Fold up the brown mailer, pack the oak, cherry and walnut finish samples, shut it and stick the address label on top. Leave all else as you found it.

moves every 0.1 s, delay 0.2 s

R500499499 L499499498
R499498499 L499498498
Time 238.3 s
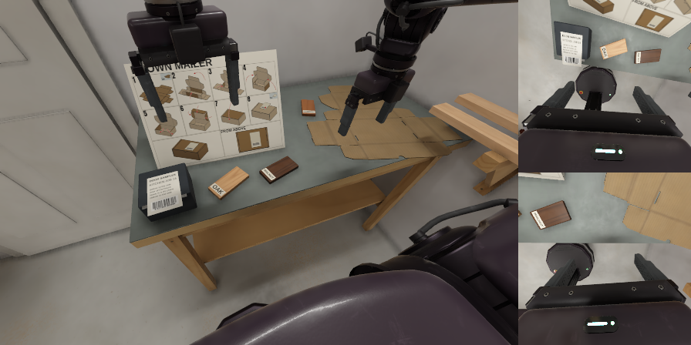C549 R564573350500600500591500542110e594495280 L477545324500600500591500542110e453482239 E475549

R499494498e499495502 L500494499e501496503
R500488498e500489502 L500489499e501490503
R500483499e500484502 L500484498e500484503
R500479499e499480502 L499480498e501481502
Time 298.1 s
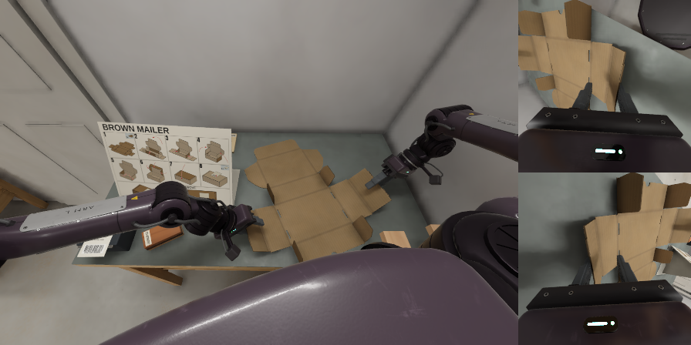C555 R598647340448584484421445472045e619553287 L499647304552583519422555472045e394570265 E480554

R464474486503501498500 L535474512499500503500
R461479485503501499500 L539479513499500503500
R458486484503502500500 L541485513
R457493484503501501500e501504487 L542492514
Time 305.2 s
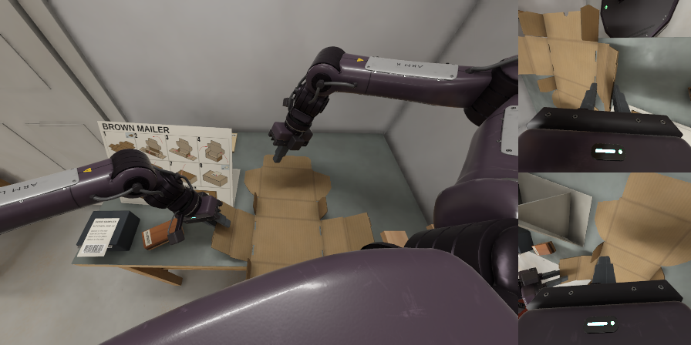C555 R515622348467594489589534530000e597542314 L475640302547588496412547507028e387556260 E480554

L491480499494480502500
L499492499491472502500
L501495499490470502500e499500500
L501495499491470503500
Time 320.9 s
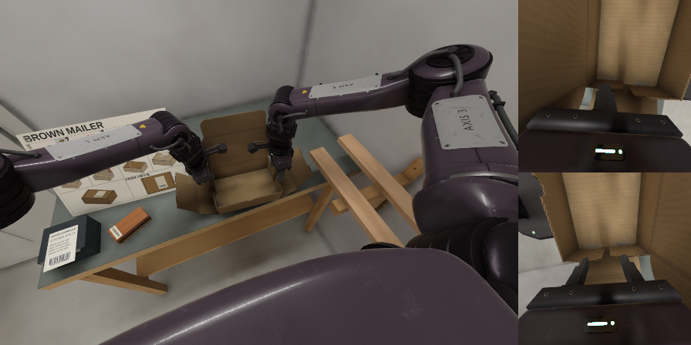C555 R517648356499600501472499596060e576544326 L458649351510597523526519406000e409554280 E480554

hold
hold
R500509498 L498485498499497499540
L496467496498492497540e492482497
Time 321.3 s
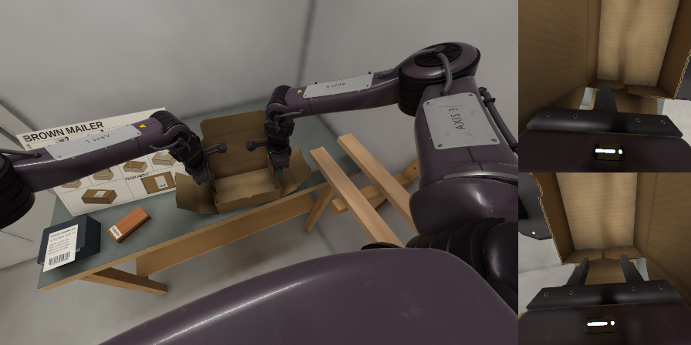C555 R516649358499600500472500596059e573544327 L458649351510597523527520406000e409554280 E480554

L494470494496482494540
L491485490494473491540
R500510498499500499500 L490492489493470490540
L489491490494470490540
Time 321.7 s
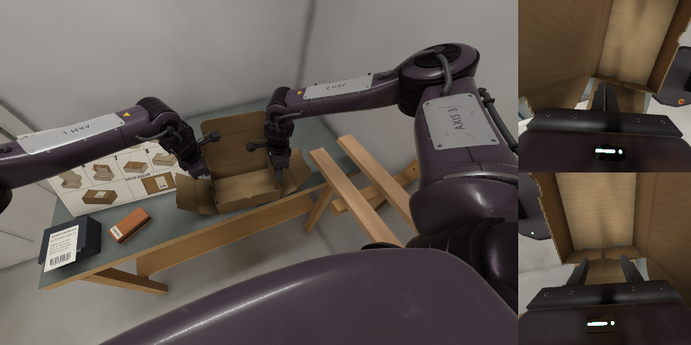C555 R516650358499600501472499596059e573544327 L456639349512597521546513412010e405550278 E480554

L490492489494470490538
L490492489493469490500
L490492490493469489500
L490492490494470489500e484504484
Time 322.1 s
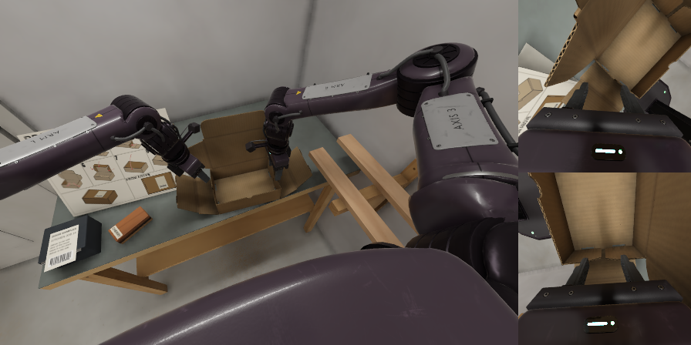C555 R516650358500600501472499596059e573544327 L451635344518597519582496443068e398554273 E480554

L490492490494470490500
L490491490494470490500
L491491490493470489500
L488493490494471488500
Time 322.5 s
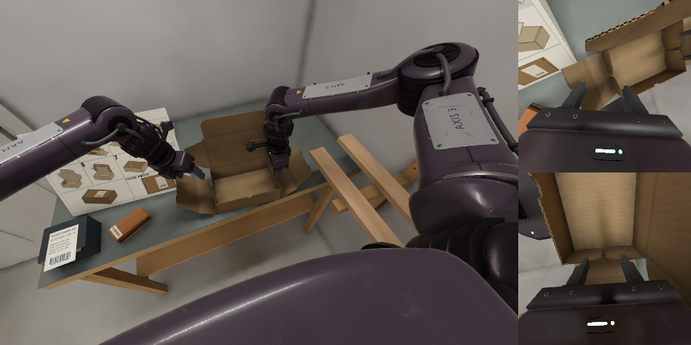C555 R516649358500600501473499596059e573544327 L447631339525595520597477488070e391556265 E480554

L477502489498481484500
L465511488502491479500
L456516487505497475500
L455520487507500474500e486512456
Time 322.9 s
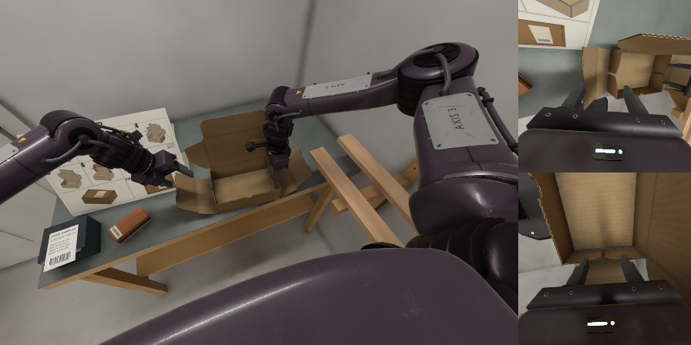C555 R515649358500600501472499596059e572544327 L438630334538589525587457523070e383561253 E480554

L463531490506500480500
L477541494504500487500
L503544503502500493500
L524539509501500498500
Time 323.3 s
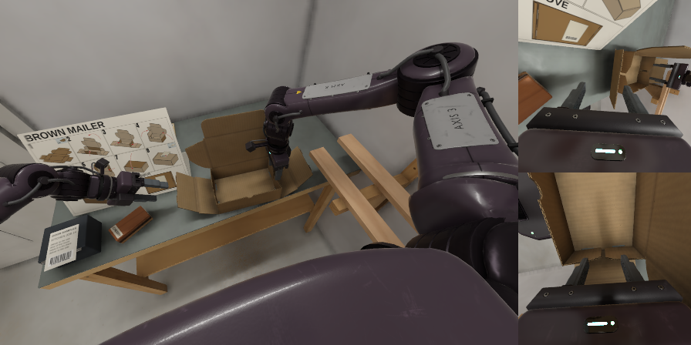C554 R516649358500600501473499596059e573544328 L421642330564569533567429520070e377567235 E480554

L521523508
L509507503
hold
hold
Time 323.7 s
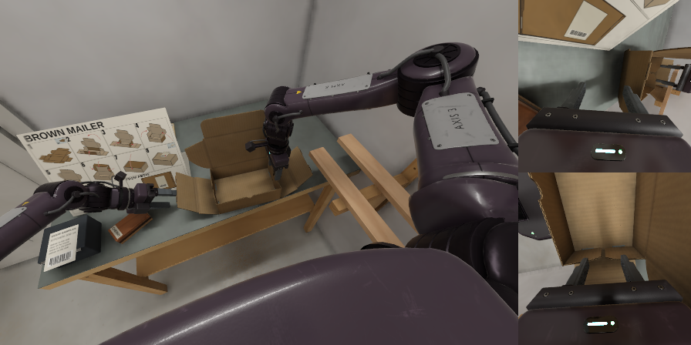C555 R515649358500600501473499596059e573544327 L427655332567566534564425518070e381575239 E480554

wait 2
L501500501
L502500502
L502500502
hold
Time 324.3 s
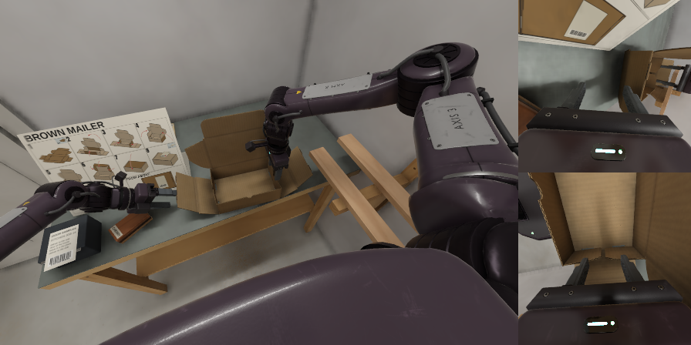C555 R516649358500600501472499596059e573544327 L427655332567566534564426518070e381575239 E480554

hold
L515487504500500499500
L529475508501500498500
L532476509501500498500e500497505
